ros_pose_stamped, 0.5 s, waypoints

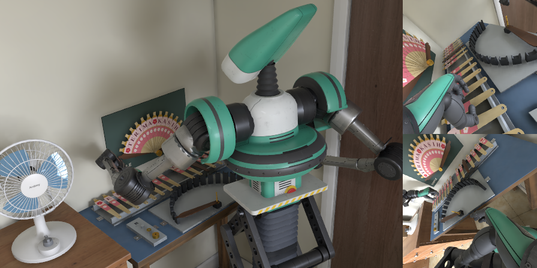R 181 -84 108, -17 96 -23, 85 2 -53, 96, tips 15 -12 123, 21 106 124, 4 106 125, -13 107 122, -28 104 102. L 475 320 47, -2 -1 -100, -29 96 0, 18, tips 17 -24 106, 17 -70 108, 7 -43 74, -10 -40 66, -21 -39 59. Base. Camera -1054 721 1015, 82 -38 -42, -44 -90 -6
right_pose: {position: {x: 0.1806, y: -0.0844, z: 0.1078}, orientation: {x: -0.654, y: -0.434, z: -0.249, w: 0.567}}
right_gripper: {position: 0.0960}
right_thumb: {thumb_x: 0.0149, thumb_y: -0.0121, thumb_z: 0.1231}
right_index: {index_x: 0.0211, index_y: 0.1057, index_z: 0.1242}
right_middle: {middle_x: 0.0039, middle_y: 0.1064, middle_z: 0.1253}
right_ring: {ring_x: -0.0125, ring_y: 0.1067, ring_z: 0.1216}
right_little: {little_x: -0.0282, little_y: 0.1044, little_z: 0.1022}
left_pose: {position: {x: 0.4753, y: 0.3203, z: 0.0472}, orientation: {x: 0.149, y: -0.989, z: 0.004, w: 0.013}}
left_gripper: {position: 0.0182}
left_thumb: {thumb_x: 0.0166, thumb_y: -0.0235, thumb_z: 0.1065}
left_index: {index_x: 0.0167, index_y: -0.0702, index_z: 0.1082}
left_middle: {middle_x: 0.0066, middle_y: -0.0432, middle_z: 0.0739}
left_ring: {ring_x: -0.0097, ring_y: -0.0401, ring_z: 0.0659}
left_little: {little_x: -0.0211, little_y: -0.0391, little_z: 0.0593}
base: {forward: 0.0000, left: 0.0000, turn_left: 0.000}

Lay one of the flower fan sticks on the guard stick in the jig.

right_pose: {position: {x: 0.1805, y: -0.0846, z: 0.1078}, orientation: {x: -0.654, y: -0.435, z: -0.248, w: 0.567}}
right_index: {index_x: 0.0211, index_y: 0.1056, index_z: 0.1242}
right_ring: {ring_x: -0.0126, ring_y: 0.1067, ring_z: 0.1216}
left_pose: {position: {x: 0.4944, y: 0.3260, z: 0.0357}, orientation: {x: 0.149, y: -0.989, z: 0.003, w: 0.008}}
left_gripper: {position: 0.0178}
left_index: {index_x: 0.0166, index_y: -0.0700, index_z: 0.1083}
left_middle: {middle_x: 0.0066, middle_y: -0.0433, middle_z: 0.0740}
left_ring: {ring_x: -0.0097, ring_y: -0.0402, ring_z: 0.0659}
left_little: {little_x: -0.0208, little_y: -0.0390, little_z: 0.0594}
